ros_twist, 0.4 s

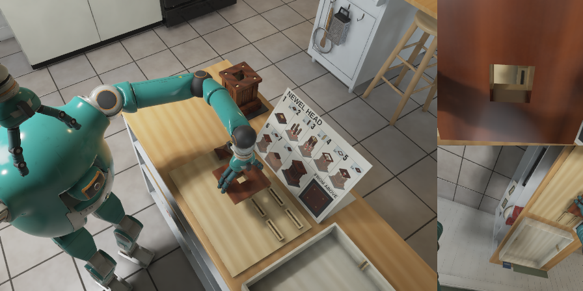R 209 -54 566, 26 0 -96, 0 100 0, 126, tips 0 -75 146, 12 74 147, -12 74 147. L 517 327 136, 1 0 -100, 48 88 1, 126, tips 0 83 141, 12 -81 143, -12 -81 142. Base. Camera 776 -268 1194, -30 52 -80, 87 50 0

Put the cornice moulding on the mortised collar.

right_twist: {linear: {x: 0.000, y: 0.000, z: 0.000}, angular: {x: 0.00, y: 0.00, z: 0.00}}
right_gripper: {position: 0.126}
right_thumb: {thumb_x: 0.000, thumb_y: 0.000, thumb_z: 0.000}
right_index: {index_x: 0.000, index_y: 0.000, index_z: 0.000}
right_middle: {middle_x: 0.000, middle_y: 0.000, middle_z: 0.000}
left_twist: {linear: {x: -0.135, y: 0.240, z: 0.084}, angular: {x: 0.00, y: 0.00, z: 0.00}}
left_gripper: {position: 0.126}
left_thumb: {thumb_x: 0.000, thumb_y: 0.000, thumb_z: 0.000}
left_index: {index_x: 0.000, index_y: 0.000, index_z: 0.000}
left_middle: {middle_x: 0.000, middle_y: 0.000, middle_z: 0.000}
cmd_vel: {linear: {x: 0.000, y: 0.000}, angular: {z: 0.000}}
